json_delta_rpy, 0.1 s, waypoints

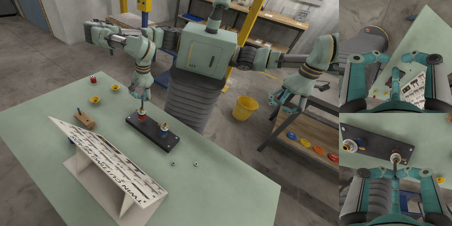R 395 -212 187, 0 0 -100, -56 -83 0, 4, tips 0 -11 132, 9 4 132, -9 5 132. L 344 349 315, 0 -1 -100, 76 65 -1, 29, tips 0 22 133, 19 -11 132, -20 -11 132. Base. Camera 924 16 685, -70 -11 -71, -29 95 13

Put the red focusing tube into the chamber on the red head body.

{"right": {"position": {"x": -0.5, "y": -2.9, "z": -5.1}, "rotation": {"roll": 0.1, "pitch": 0.0, "yaw": -0.7}, "grip": 0.00, "thumb": {"thumb_x": 0.0, "thumb_y": 6.5, "thumb_z": -4.2}, "index": {"index_x": -9.0, "index_y": -4.0, "index_z": -6.0}, "middle": {"middle_x": 9.2, "middle_y": -5.5, "middle_z": -7.0}}, "left": {"position": {"x": -0.2, "y": 0.4, "z": -0.1}, "rotation": {"roll": 0.2, "pitch": 0.1, "yaw": 0.5}, "thumb": {"thumb_x": 0.0, "thumb_y": -0.1, "thumb_z": 0.0}, "index": {"index_x": 0.0, "index_y": -0.1, "index_z": -0.1}, "middle": {"middle_x": -0.2, "middle_y": 0.5, "middle_z": 0.0}}, "base": {"forward": 0.0, "left": -0.1, "turn_left": 0.0}}
